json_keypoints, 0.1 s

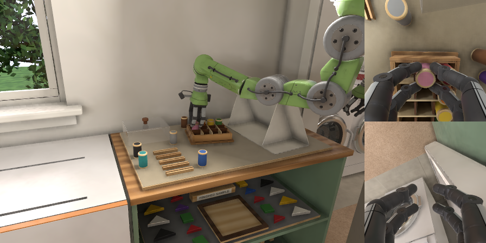R 709 -52 81, 22 20 -96, -27 95 14, 24, tips 18 -20 147, 18 20 147, -18 20 147, -18 -20 147. L 298 670 86, -2 10 -100, 90 43 2, 11, tips 19 14 147, 18 -13 147, -18 -13 147, -18 14 147. Base. Camera -746 435 494, 90 26 -35, 28 -96 1
{"right": {"points": [682.7, -75.8, 195.7, 714.6, -72.9, 78.0, 703.0, -31.4, 83.9], "thumb": [18.4, -19.8, 146.7], "index": [18.4, 19.7, 146.5], "middle": [-18.4, 19.7, 146.5], "ring": [-18.4, -19.7, 146.5]}, "left": {"points": [300.5, 658.9, 205.2, 312.3, 677.2, 86.1, 284.1, 663.8, 85.4], "thumb": [18.7, 14.1, 146.6], "index": [18.4, -13.2, 146.7], "middle": [-18.4, -12.7, 146.8], "ring": [-18.4, 13.9, 146.7]}, "base": [0.0, 0.0, 0.000]}

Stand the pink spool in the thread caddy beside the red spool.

{"right": {"points": [682.5, -76.1, 195.7, 714.5, -73.2, 78.1, 702.9, -31.8, 84.0], "thumb": [18.4, -20.3, 146.1], "index": [18.4, 20.0, 146.6], "middle": [-18.4, 20.0, 146.6], "ring": [-18.4, -20.0, 146.6]}, "left": {"points": [299.7, 658.1, 199.0, 306.5, 674.3, 79.9, 288.5, 665.7, 79.4], "thumb": [18.6, 11.4, 145.7], "index": [18.4, -8.2, 145.5], "middle": [-18.4, -8.8, 145.2], "ring": [-18.4, 9.4, 145.1]}, "base": [-0.1, 0.1, 0.000]}
